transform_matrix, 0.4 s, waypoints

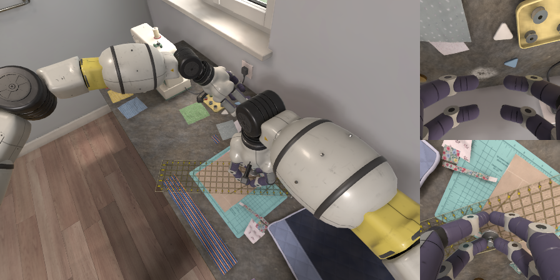R 759 -124 62, 6 0 -100, -15 99 -1, 0, tips 29 -12 234, 29 10 234, -29 19 235, -29 -18 235. L 1073 69 81, 50 -41 -76, 66 75 4, 41, tips 29 35 213, 29 -32 209, -29 -32 209, -29 32 209. Camera 410 -223 758, 47 36 -80, 51 -85 -8
right matrix: -0.986 -0.153 0.060 0.759 -0.153 0.988 0.000 -0.124 -0.059 -0.009 -0.998 0.062; gripper: 0.000; thumb: 0.029 -0.012 0.234; index: 0.029 0.010 0.234; middle: -0.029 0.019 0.235; ring: -0.029 -0.018 0.235
left matrix: -0.551 0.665 0.504 1.073 0.524 0.746 -0.411 0.069 -0.649 0.037 -0.760 0.081; gripper: 0.041; thumb: 0.029 0.035 0.213; index: 0.029 -0.032 0.209; middle: -0.029 -0.032 0.209; ring: -0.029 0.032 0.209

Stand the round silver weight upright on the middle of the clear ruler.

right matrix: -0.966 -0.253 0.050 0.713 -0.253 0.967 0.013 -0.056 -0.052 0.000 -0.999 0.052; thumb: 0.029 -0.010 0.233; index: 0.029 0.007 0.233; middle: -0.029 0.013 0.233; ring: -0.029 -0.013 0.233
left matrix: -0.509 0.618 0.599 1.131 0.403 0.786 -0.469 0.087 -0.761 0.002 -0.649 0.061; gripper: 0.045; thumb: 0.029 0.035 0.211; index: 0.029 -0.035 0.211; middle: -0.029 -0.035 0.211; ring: -0.029 0.035 0.211
